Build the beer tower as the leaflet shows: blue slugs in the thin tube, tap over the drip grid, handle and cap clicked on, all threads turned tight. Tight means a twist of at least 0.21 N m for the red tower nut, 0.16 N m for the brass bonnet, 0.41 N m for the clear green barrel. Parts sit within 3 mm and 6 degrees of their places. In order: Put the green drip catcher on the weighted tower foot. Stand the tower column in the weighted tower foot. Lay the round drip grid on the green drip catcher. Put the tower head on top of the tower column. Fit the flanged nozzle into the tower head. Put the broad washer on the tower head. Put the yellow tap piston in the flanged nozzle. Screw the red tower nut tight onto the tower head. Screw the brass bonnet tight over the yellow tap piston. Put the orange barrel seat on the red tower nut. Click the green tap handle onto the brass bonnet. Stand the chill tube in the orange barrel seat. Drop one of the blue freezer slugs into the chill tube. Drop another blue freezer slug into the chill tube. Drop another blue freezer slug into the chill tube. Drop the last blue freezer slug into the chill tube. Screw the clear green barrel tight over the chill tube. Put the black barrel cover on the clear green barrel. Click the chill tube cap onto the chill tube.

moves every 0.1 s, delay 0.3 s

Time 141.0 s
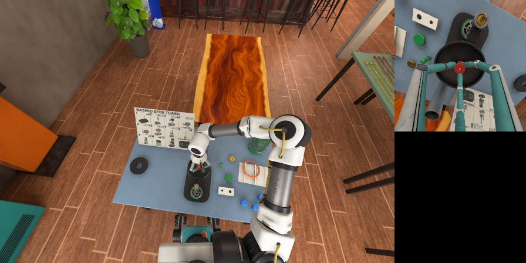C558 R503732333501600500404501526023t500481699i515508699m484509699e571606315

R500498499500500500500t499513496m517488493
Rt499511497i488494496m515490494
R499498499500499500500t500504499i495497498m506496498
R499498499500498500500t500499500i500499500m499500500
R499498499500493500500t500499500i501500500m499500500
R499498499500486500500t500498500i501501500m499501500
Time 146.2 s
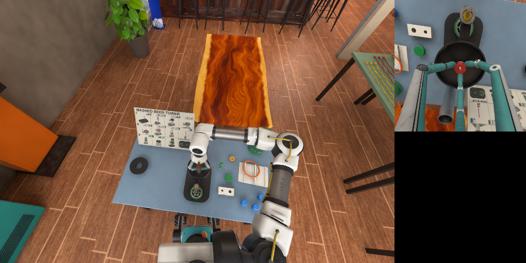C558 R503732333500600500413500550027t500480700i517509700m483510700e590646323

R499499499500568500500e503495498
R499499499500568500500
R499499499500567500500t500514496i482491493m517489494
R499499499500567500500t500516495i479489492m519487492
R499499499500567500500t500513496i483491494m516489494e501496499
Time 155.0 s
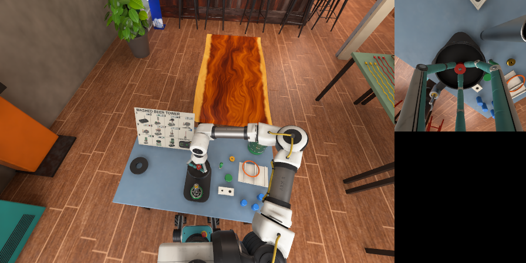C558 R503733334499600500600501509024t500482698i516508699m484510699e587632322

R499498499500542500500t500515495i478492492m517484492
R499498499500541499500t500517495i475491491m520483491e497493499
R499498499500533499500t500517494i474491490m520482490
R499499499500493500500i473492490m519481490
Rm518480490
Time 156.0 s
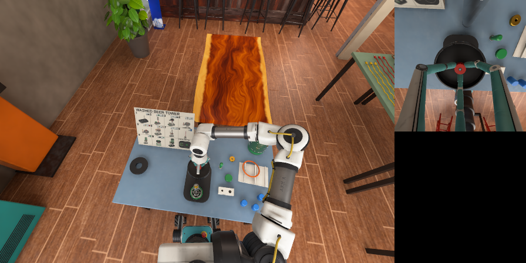C558 R503733333499600500581500442023t500482698i515509699m484509699e586629321

R499499499500542500500
R499499499500542500500e498492498
R499499499500530500500i471494490m518478491
Ri472498490m516475490
R498498498500505500500i471501490m515473490
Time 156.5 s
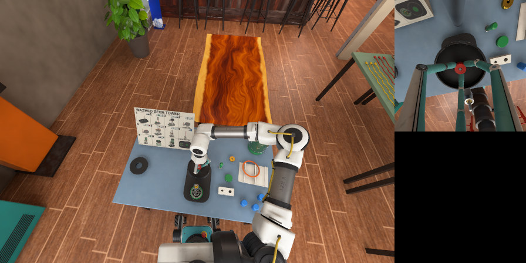C558 R504733334499600500557500418023t500482698i517506699m486512698e586628321

Ri470502490m514471490
hold
Rt500513496i480496493m514483493
Rt500504499i492501498m504492498
R498497499t500499500i500501500m499500500
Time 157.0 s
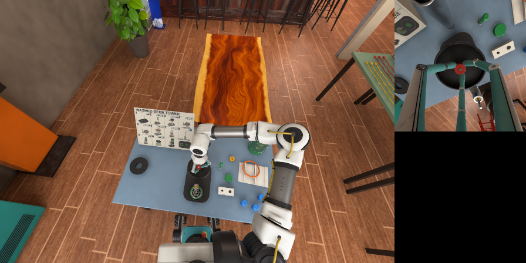C558 R503733333499600500540500408023t500482698i517504699m487514698e584626320

Rt500499500i501501500m498500500
R499496499t500498500i501502500m497500500
R499494499500500499500t500498500m498500500
R499491499t500494500i504505500m494502500
R500486499t500488501i511511500m488503501
R501482499t500483501i514513500m484504501
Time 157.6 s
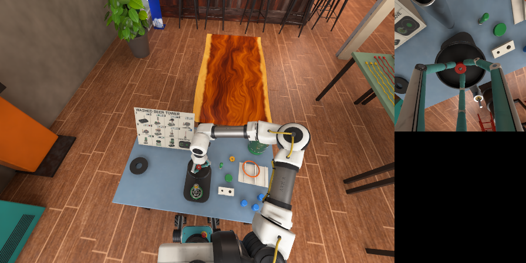C558 R503732333499600500539500408029t500480698i520504699m485515699e585626320

R504481499500498500500t500483501i514512501m484505501
R508482498500496500500t500490500i508507500m489504500
R513486498500494500500
R518490498500492500500t500499500
R524496499500490499500m499500500
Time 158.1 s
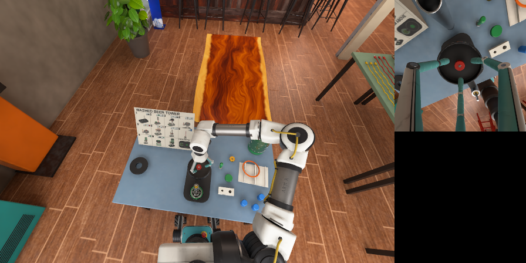C558 R505726333500600500541500409067t500459700i536519700m467520700e586623319

R531500499500486499500
R540504500500480500500
R548507501500475500500e545514476
R550509503500472500500e544515474
R546510505500473499500
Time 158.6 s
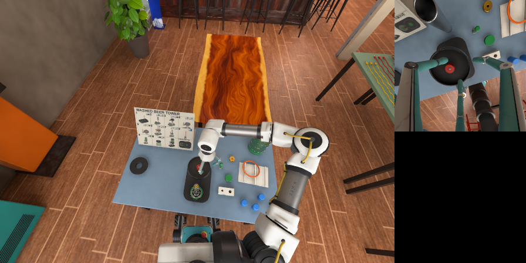C558 R515723333500600500554500416073t500457699i537521699m463522700e596623314

R537511507500475499500
R529514508500477499500
R526520511500475499500
R527527515500471500500
R531536522501465500500e514524493
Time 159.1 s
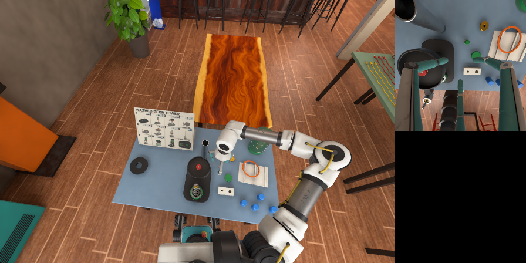C558 R534728336500600500583500444073t500457699i537521699m463522700e612630304

R533541527501460500500e512523494
R534543529501460499500
R532542530501461500500
R530541532501464500500
R528541532501467500500
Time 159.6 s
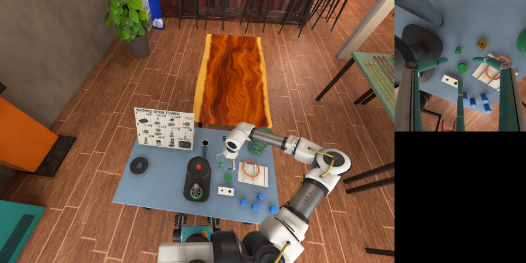C558 R548743345500600500600500491073t500457699i537521699m463522700e618639302

R524541530501473500500
R519538526501478499500
R513531519501486499500
R507523513501492500500
R503513506501496500500
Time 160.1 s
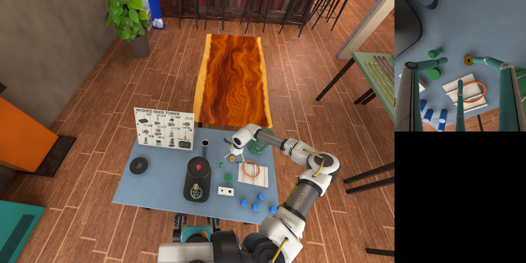C558 R560762359499600499592501540073t500457699i537521699m463522700e619649303

R501505502
hold
hold
R499498499
Re499498501
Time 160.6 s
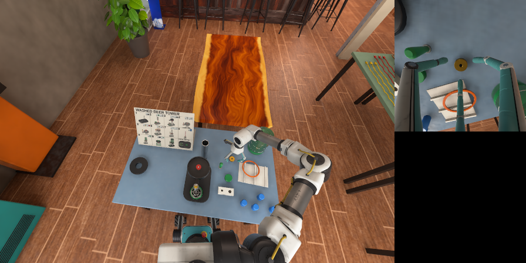C558 R563770364500600500587500549073t500457699i537521699m463522700e616655305

hold
hold
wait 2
R499505499t500503500i498499500m502498500
R499511500t500508500i493496500m507496500
R500514500t500512500i490494500m510494500
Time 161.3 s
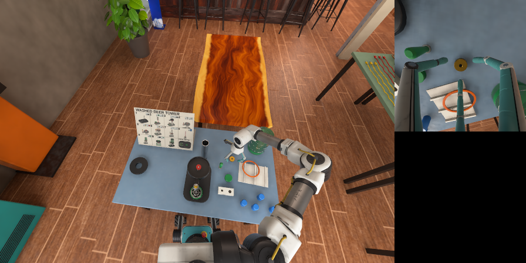C558 R563770364500600500587500549073t500457699i537521699m463522700e616654305

R500512500t500512500i490494500m511494500
R500507500t500512500i490494500m511494500
Rt500512500i490494500m511494500
Rt500505500i490495500m509495500
Rt500499500i496498500m500499500
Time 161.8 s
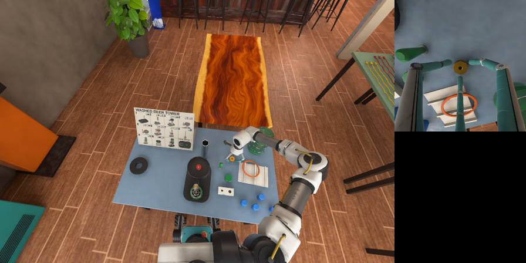C558 R563775364500600500587500549048t500471700i527515699m474515700e615656306

Rt500506498i494496498m508495497
Rt500514496i487492495m516491494
Rt500517495i483490494m520489493
Ri483490494
Rm518488494
Rt500511497i486492495m514489495
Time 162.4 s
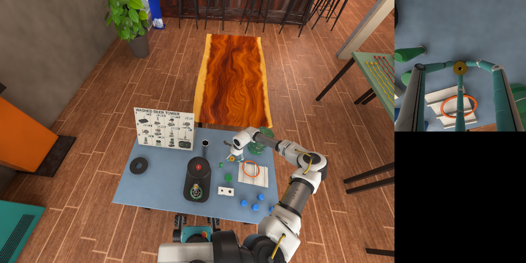C558 R564775364500600500587500549035t500476700i521511700m479512700e615657306

hold
hold
R499491498
R498484498500499500500
R496477496500496500500
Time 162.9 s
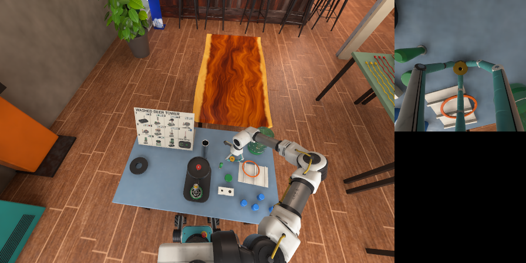C558 R564775364500600500587500549033t500478699i520512699m480512700e615657306

R493474494500492500500
R489472490500488500500
R486471487500485500500
R481469483500481500500t500513496i485490494m517488494
R477466480500477500500t500515496i482489493m519487493e500483498
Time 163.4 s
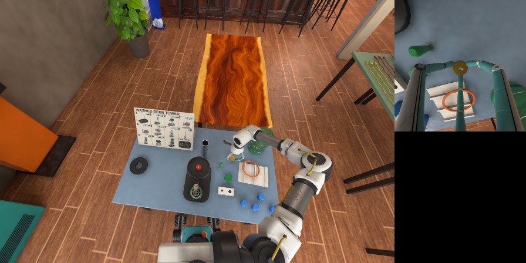C558 R563769363500600500585500553033t500478699i520512699m480512700e616654305

R472462475500470500500t500517495i480488492m521485492
R469459471499464499500i481488493
R467458469499459499500
R467458469499457500500
R467459470499456500500e496482501
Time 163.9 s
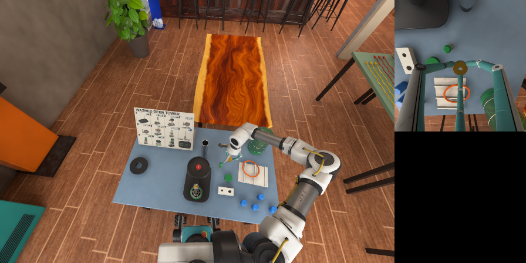C558 R553754355499600501560500580033t500478699i520511699m480512700e618647304

R468460471500456500500e495482501
R468461471500456500500e491482503
R468462472499456500500
R470467472499459500500
R469473472499461500500
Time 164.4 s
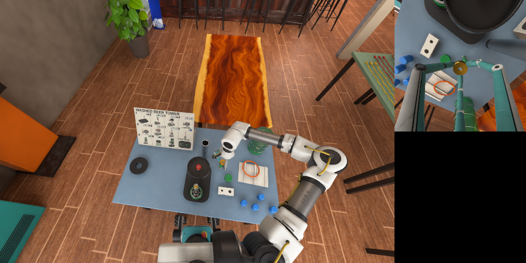C558 R539736341500600501498499600033t500478699i520511699m480512700e616639304

R466478468500461500500
R461480464500459500500e477488514
R456480460500458500500e471487517
R454479459500458500500e467485518
R457481460499463500500e467487517
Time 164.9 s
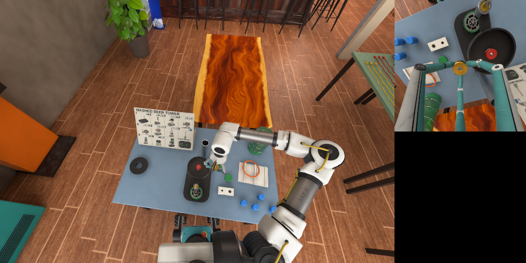C558 R525724329500600500439500579033t500478699i520511699m480512700e610633307

R461483464499469500500
R468487469499477500500
R473491475500483500500
R479497481500488500500
R484503485500491500500i482487493
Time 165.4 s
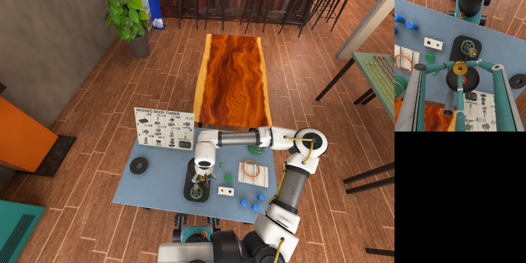C558 R507716312500600500406500533033t500478699i520511699m480512700e595626315

R490508490
R495511495500498501500
R498508498
R499504499i480490493m520484492
hold
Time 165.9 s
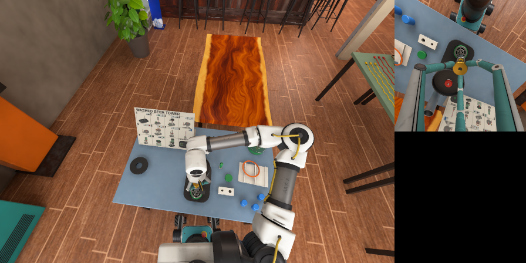C558 R500716305500600500402500518033t500478699i520510699m480512700e585624320

Rt500516495i480492493
hold
hold
hold
hold
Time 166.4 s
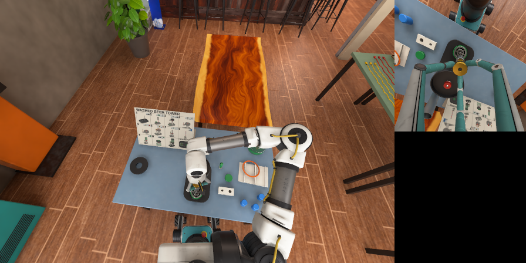C558 R500718305500600500402500518033t500478699i520509699m479512700e585626320

hold
R499500498
R498501497
R498502497
R498504498
R499505498i481492494m522485491
R500505499
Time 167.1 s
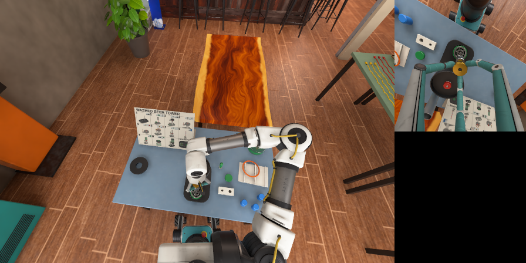C558 R500719305500600500402500518033t500478699i520510699m479511700e585626321

R499505499
R499505499
R499506499
R499506499e502501500
R499506499
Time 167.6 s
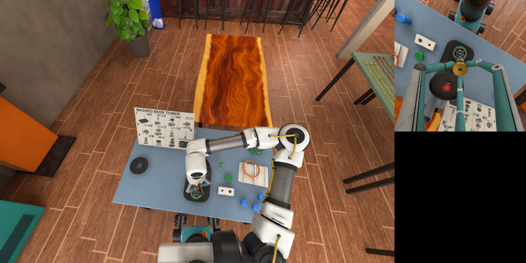C558 R500721305500600500402500518033t500478699i519511699m478512700e584627321

R499505499
R499505498
R499505498
R499505499
R499505499
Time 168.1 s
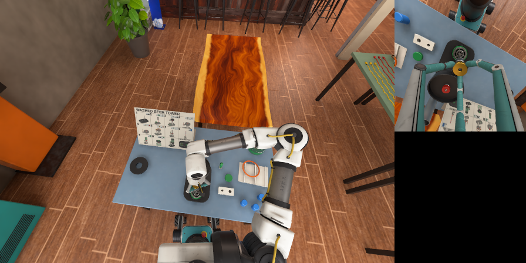C558 R500724305500600500402500518033t500478699i519511699m478512700e584628322

R499506499
R499506499
R499506499t499515496i481492494m523486491
R499505499
R499505499
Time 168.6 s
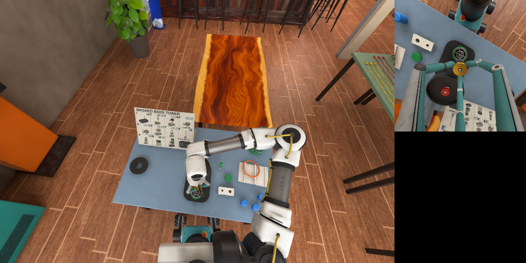C558 R500727304500600500402500518033t500478699i519511699m478512700e583630322

R499505499
R499505499
R499499499
hold
hold
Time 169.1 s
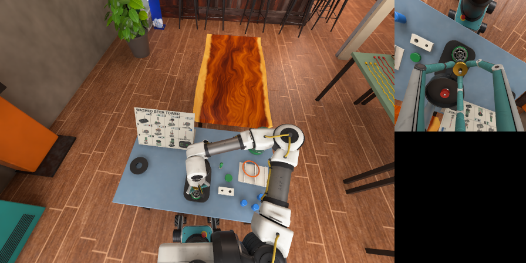C558 R500729305500600500402500518033t500478699i519511699m479512699e583631323

hold
R499499499
hold
hold
R499499499
R499498499
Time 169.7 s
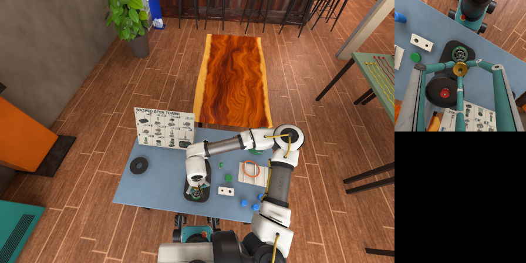C558 R500729305500600500402500518033t500478699i519511699m479512699e583631323

hold
hold
R499501499
R499502499
R500504499
R500505499
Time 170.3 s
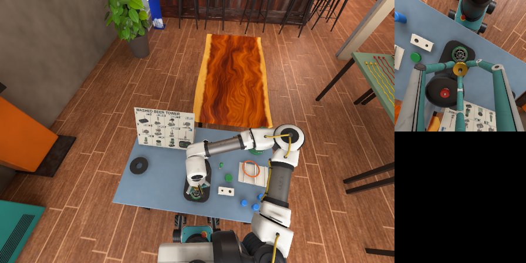C558 R500729305500600500402500518033t500478699i519511699m479512699e583631323

hold
R499498499
hold
hold
hold
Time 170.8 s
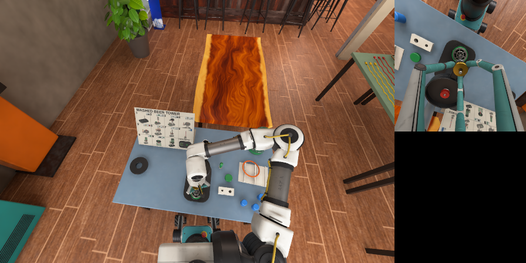C558 R500729305500600500402500518033t500479698i520511699m479512699e583632323

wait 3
R499499500
R499498500
Rt499514496i481493493
R500500500
R500502500
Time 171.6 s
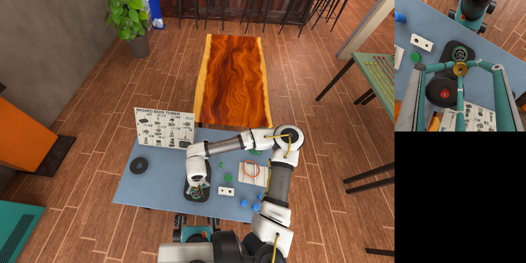C558 R500729305500600500402500518033t500478699i519511699m479512699e583632323

R499503499
R499504499
R499504499
R499499499
hold
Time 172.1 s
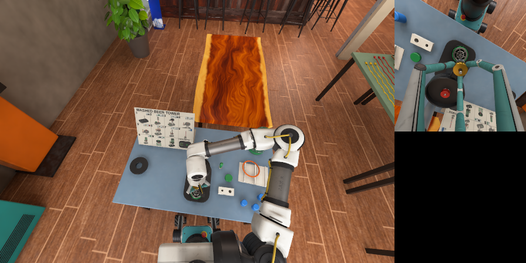C558 R500729305500600500402500518033t500478698i519512698m478512699e583632323

Rt499514497i482492495m524486491
hold
hold
hold
Rt499515496i481491494m526485490
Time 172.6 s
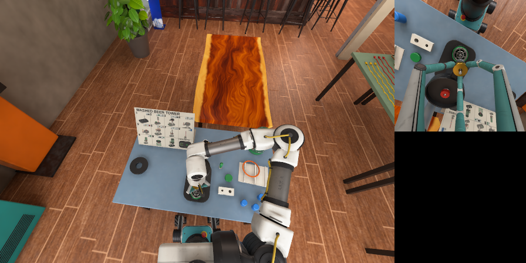C558 R500729305500600500402500518033t500479698i518512698m478512699e583632323

R499500499500504500500t499516495i479489493m528484489
R499500499500510500500t499517495
R499500499500520500500t499517495
R499500499500530500500t499516495
R499500499500541500500t499516495
R499500499500550500500t499516495i478491493
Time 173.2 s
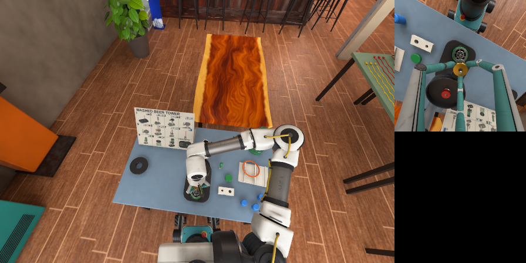C558 R500729305500600500403500522033t500479699i519511698m479513699e583632323

R499500499500555500500t499516496
R499499499500557500500t499516496
R499499499500557500500t499516496
R499500499500558500500t499517495
R499500499500558500500t499517495
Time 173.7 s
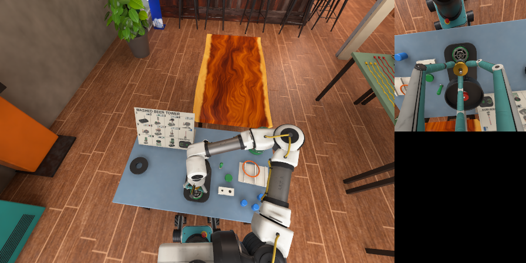C558 R500729305500600500434500575033t500479699i520511699m479513699e583631323

R499501500500558500500
R500501500500558500500
R500501499500558500500
R500500499500558500500
R500500499500558500500
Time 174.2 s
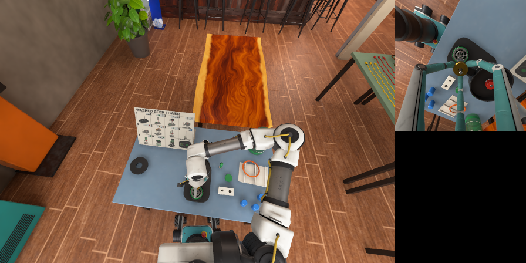C558 R500730305499600500516500599033t500479699i520511699m479513699e583630323

R500500499500558499500t499517495i477493493m525482490
R500500499500558499500
R500500499500558500500
R500500499500558500500
R500500498500558500500t499517495i477494493m524481490
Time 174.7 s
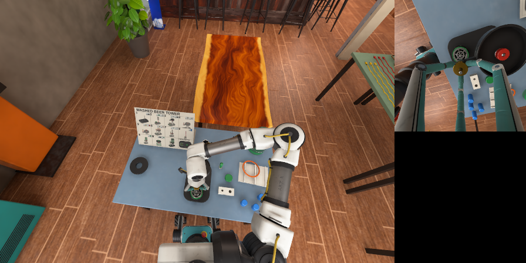C558 R500730305499600500587500550033t500478699i521510699m481513699e582629322

R500500498500558500500
R500500498500558500500
R500500498500558500500
R500500498499558500500
R499500498499558500500
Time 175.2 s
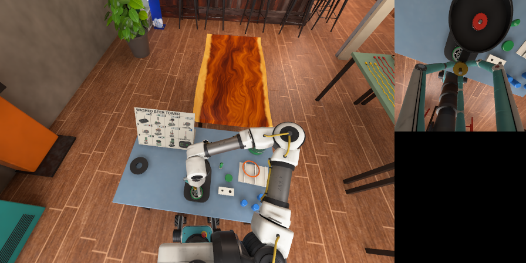C558 R500730305500600500594500465033t500478699i520511699m480512699e582627322

R499500497500558500500
R499500497500558499500
R499500497500558499500
R499500498499558500500
R498500498500557500500
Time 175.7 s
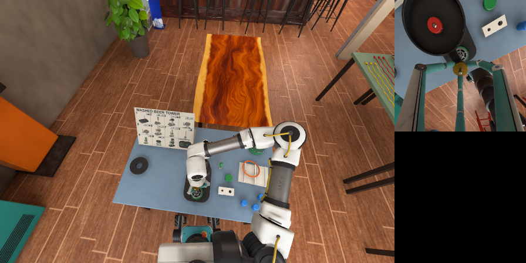C558 R500730305500600500532500405033t500478699i520511699m480512699e581624321

R498500498500558500500
R498500498500558500500
R498500498500558500500
R498500498500558500500
R495507487495556499500
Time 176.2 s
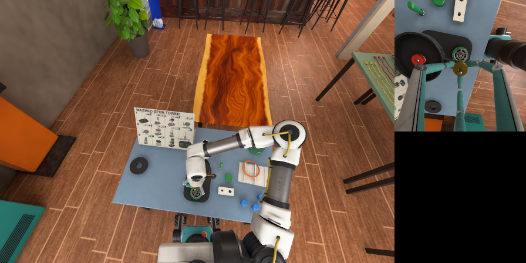C558 R500730305500600500447500415033t500478699i519511699m480512699e579621321

R497502495498547500500
R499498500500529500500t499519494i481494494m527485490
R500495505t499520494i490495497m533488489
Rt499520494i488492496
Rt499520494i486492495
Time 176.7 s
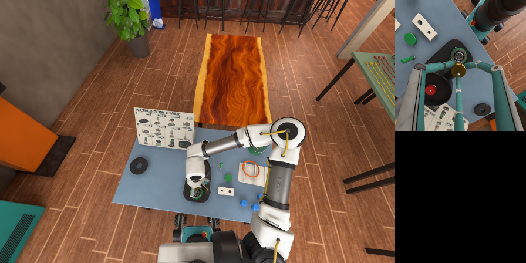C558 R499731303500600498403500477032t500476699i514510697m475509699e572611317

Rt499519494m530484489
R500499499t499519494i483492494
Rt499518494m527482489
Rt499518494
R499499499500500499500t499518494
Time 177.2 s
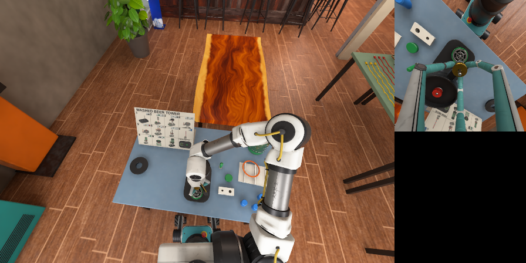C558 R500731304500600499400500495032t500478699i517511698m478513699e564596310

Rt499511497i489495497m517489494
R499498500501498500500t500502500i498499500m503498500
R499497501501495500500t500499500i501500500m499500500
R499497501501489500500t500499500i501501500m499501500
R498498501501479500500t500498500i501501500m499501500
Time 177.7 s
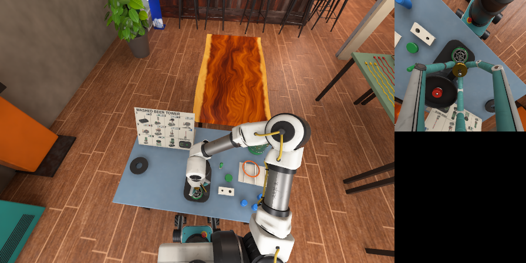C558 R501731304500600499400500495033t500478699i517511698m478513700e564597310

R499499500500461500500t500498500i501501500m498501500
R499499499500446500500t500497500i502501500m498501500
R499500499500438500500i502500499
R499500499501435500500t500498500i503501500
R499499499501434500500t500498500e514520509
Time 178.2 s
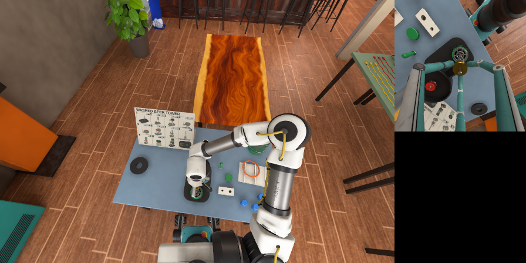C558 R500730305500600499407500462040t500474699i520514699m476515700e567599311

R499499499501434500500i503500501
R499499499500434499500i502500501
R499500499500434499500e512518508
R499499499500434500500
R499499499501434500500e511515505
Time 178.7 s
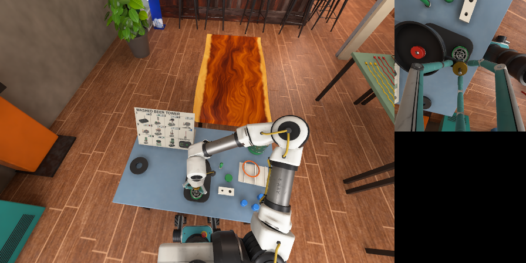C558 R500730305500600500471500404045t500471699i523515699m475515700e573608316

R499499498501434500500
R499499498501434500500
R499500499500434500500e510516504
R499499499500434500500
R500499499500434500500e507513502
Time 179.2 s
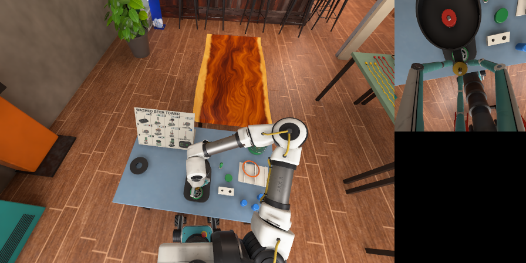C558 R500731305500600500566500425046t500471699i525515700m475515700e577616319

R499499499500434500500
R499499499500434500500
R499500499500434500500e508514503
R499499499501434500500
R499499499501434500500e505509501
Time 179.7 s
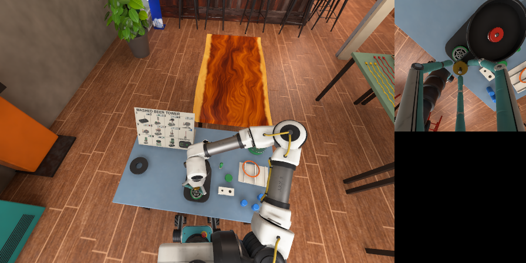C558 R500730305500600500597500526046t500471699i525515700m475515700e580622321

R499499499500434500500
R499500499500434500500
R499500499500434500500e505510501
R499499499501434500500
R499499499501434499500
